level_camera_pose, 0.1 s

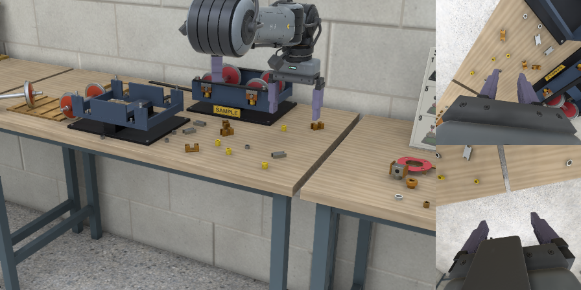R 175 428 1215, 0 100 0, 88 0 -48, 94. L -5 425 1504, 0 100 0, -3 0 100, 41. Base. Camera 638, 0 39 92, 100 0 0
R544607554500600500588500452094 L499606626500600500497500600041 B500500500

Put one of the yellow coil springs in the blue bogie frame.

L499606626500600500497500600029
